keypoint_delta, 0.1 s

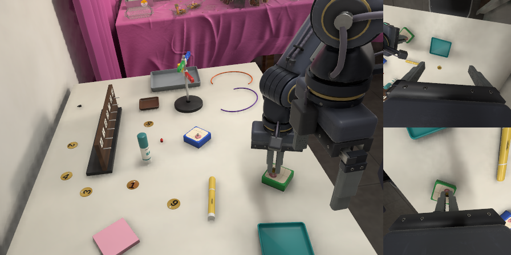R 154 549 558, 0 100 0, -98 0 20, 7. L 153 329 327, 0 100 0, 14 0 -99, 110. Base. Camera 598, -5 59 80, 100 8 0

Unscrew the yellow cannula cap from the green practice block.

R500500500497500502505500499 L500500500500500500500500500 B500500500
